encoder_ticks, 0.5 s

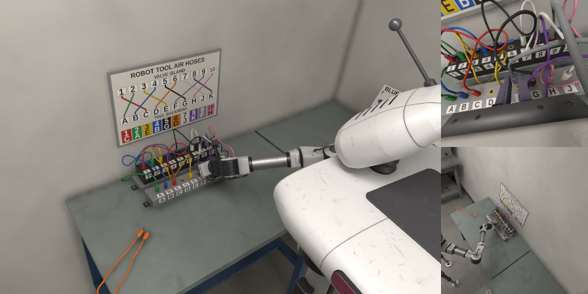R joints 54 92 -103 116 -152 53 81, 857 51 101, 83 12 -55, 14 -99 -1, 14. Torso joints 622. Base. Camera -145 543 1025, 69 -40 -60, -46 -88 6
2663,3090,874,3370,320,2653,2967,14,622,0,0,2048

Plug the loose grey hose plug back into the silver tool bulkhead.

2667,3073,867,3360,325,2638,2965,0,622,0,0,2048
